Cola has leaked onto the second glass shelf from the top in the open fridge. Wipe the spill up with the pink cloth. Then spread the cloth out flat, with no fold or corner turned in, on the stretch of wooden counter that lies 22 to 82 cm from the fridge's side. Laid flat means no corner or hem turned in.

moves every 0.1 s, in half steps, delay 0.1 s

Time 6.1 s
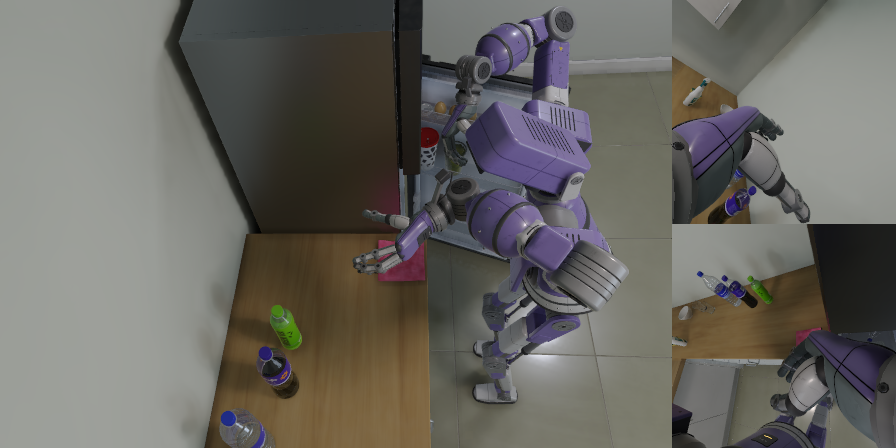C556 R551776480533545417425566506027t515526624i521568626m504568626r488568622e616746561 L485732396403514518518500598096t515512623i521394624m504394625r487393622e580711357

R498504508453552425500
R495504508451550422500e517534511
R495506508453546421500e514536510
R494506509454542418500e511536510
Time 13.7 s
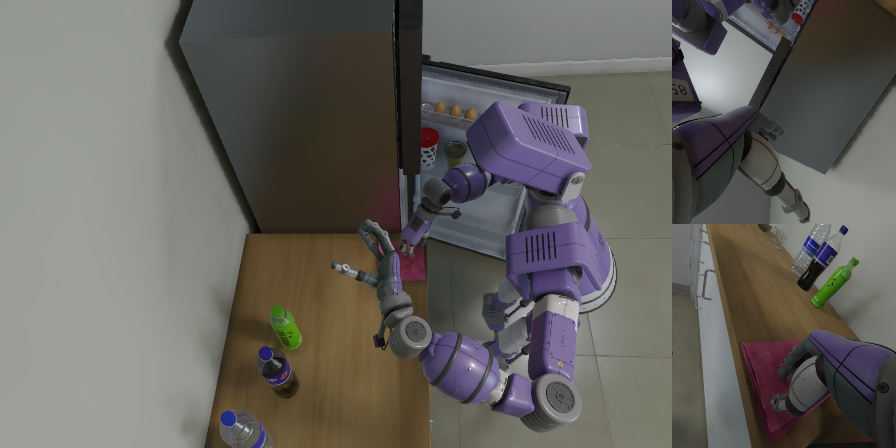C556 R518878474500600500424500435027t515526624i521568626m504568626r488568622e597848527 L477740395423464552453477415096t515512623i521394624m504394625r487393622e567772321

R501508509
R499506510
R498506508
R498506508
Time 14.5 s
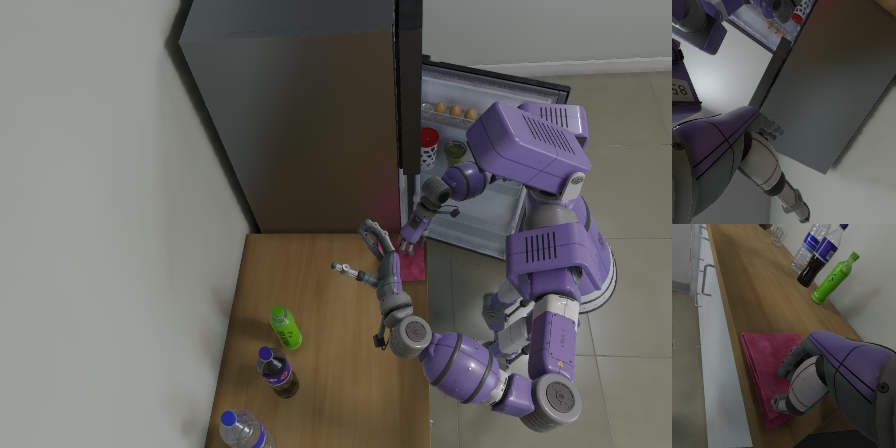C556 R517881478500600500424500435027t515526624i521568626m504568626r488568622e598847528 L477740395423464552453477415096t515512623i521394624m504394625r487393622e567772321

R500506507
R501506509
R500508507
R497508507
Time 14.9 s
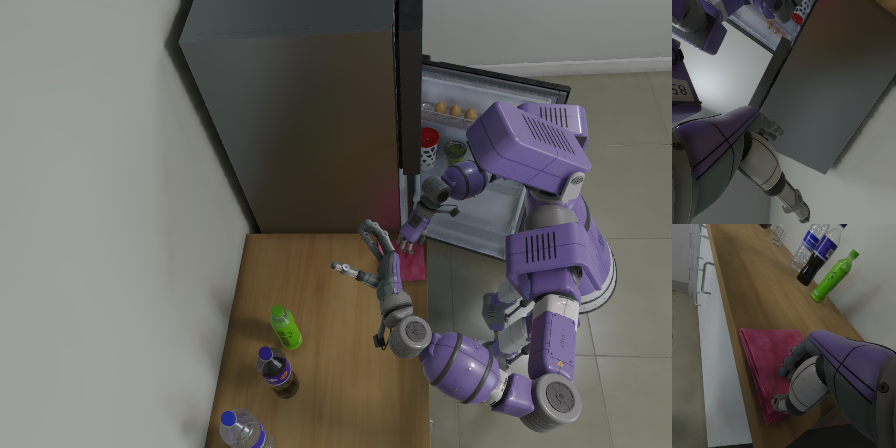C556 R517883479500600500424500435027t515526624i521568626m504568626r488568622e599847529 L477740395423464552453477415096t515512623i521394624m504394625r487393622e567772321

R496510505
R500500500
hold
R502500499
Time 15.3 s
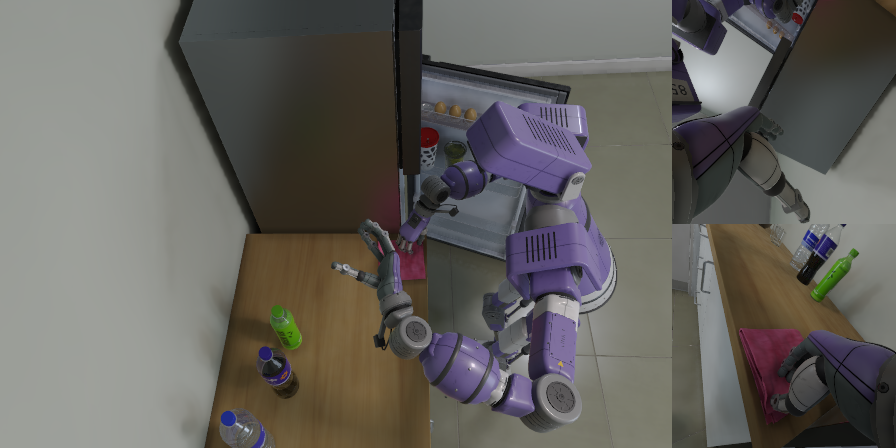C556 R517883480500600500424500435027t515526624i521568625m504568626r488568622e599847530 L477740395423464552453477415096t515512623i521394624m504394625r487393622e567772321

hold
Rm500500499
Rt500499500
R501500502t500503500i500497500m500496500r500496500
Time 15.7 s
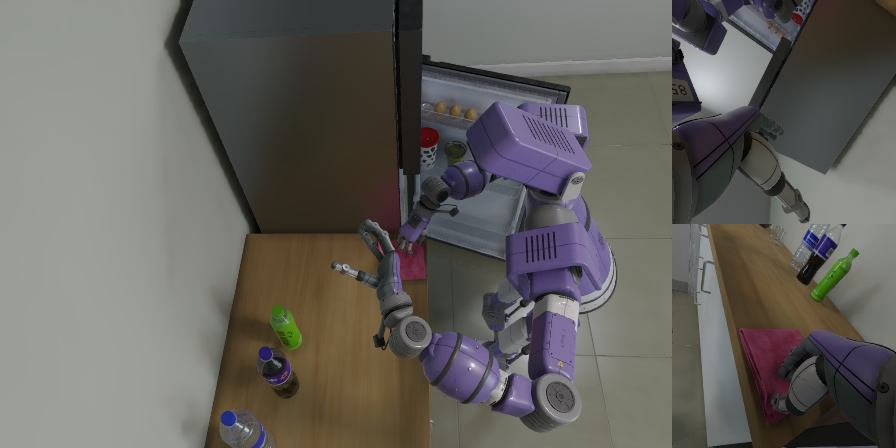C556 R517883480500600500424500435027t515526624i521568625m504568625r488568622e599847530 L477740395423464552453477415096t515512623i521394624m504394625r487393622e567772321

Rt500505500i500495500r500495500
Ri500495500m500496500r500495500
Rt500504500i500494500m500495500r500494500
Rt500504500i500494500m500495500r500495500
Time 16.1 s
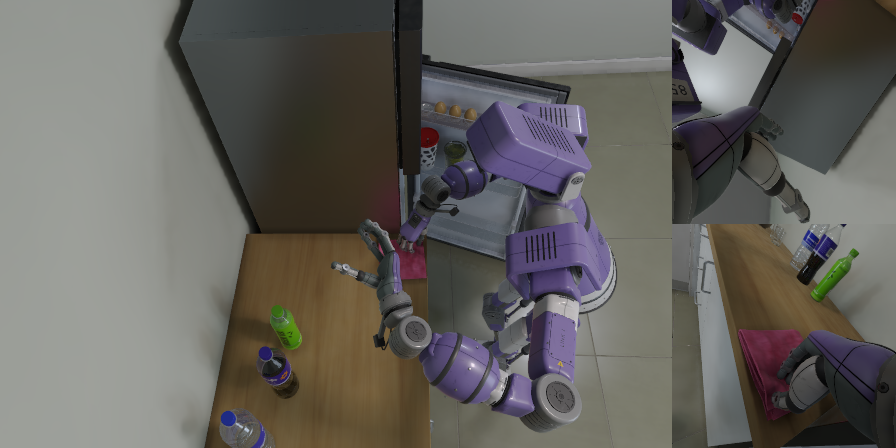C556 R517883480500600500424500435019t515530624i521563626m504564625r488563622e599847530 L477740395423464552453477415096t515512623i521394624m504394625r487393622e567772321

Rt500504500i500494500m500495500r500494500
Rt500505500i500493500m500495500r500494500
Rt500505500i500493499m500495500r500494500
Rt500505500i500492499m500495500r500494500
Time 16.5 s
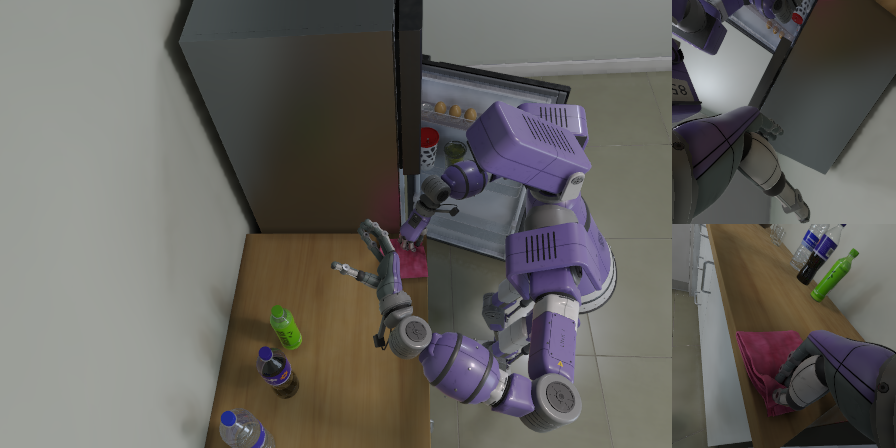C556 R517883480500600500424500435008t515534625i521556626m504558625r487555622e599847530 L477740395423464552453477415096t515512623i521394624m504394625r487393622e567772321

Rt500505500i500493499m500495500r500494500
Rt500506500i500494499m500495500r500494500
Rt500508499i500494498m500494499
Rt500506499m500493499
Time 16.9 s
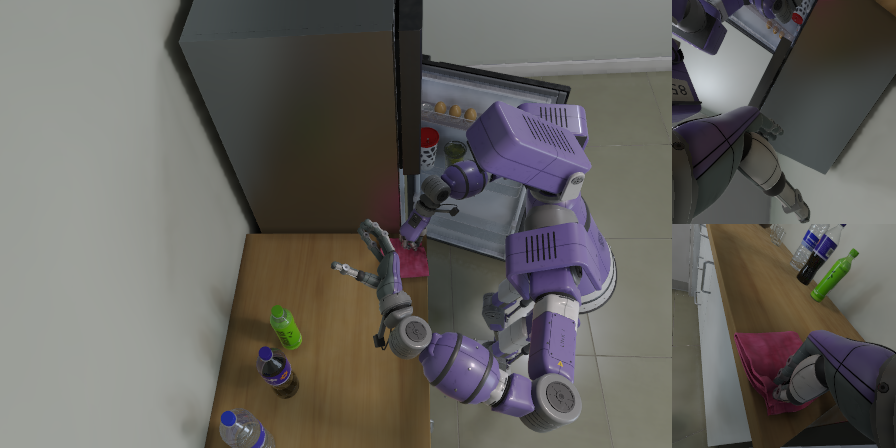C556 R517883480500600500424500435001t515536626i522551626m504553626r487548622e599847530 L477740395423464552453477415096t515512623i521394624m504394625r487393622e567772321

Rt501515495i499491497m500496498
Rt503531486i497482492m501491494
Rt505545475i496474486m501487491
Rt506547473i496473486m501486492
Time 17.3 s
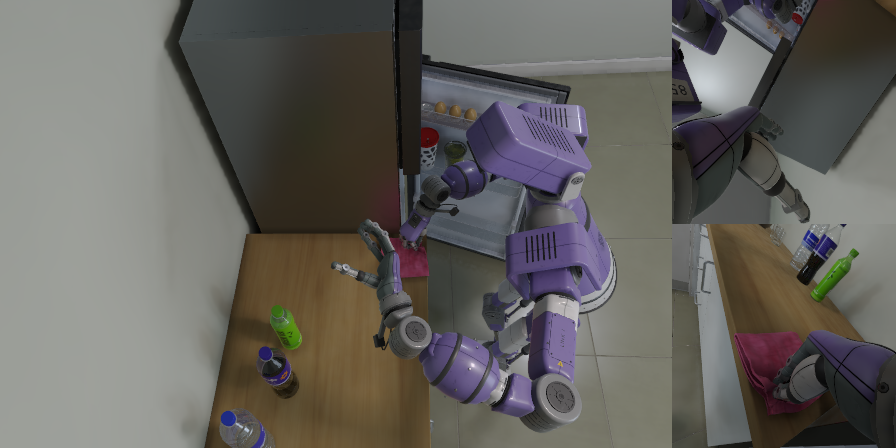C556 R517883480500600500424500435000t516537626i522551626m504552626r487547622e599847530 L477740395423464552453477415096t515512623i521394624m504394625r487393622e567772321

Ri496473485
hold
hold
hold
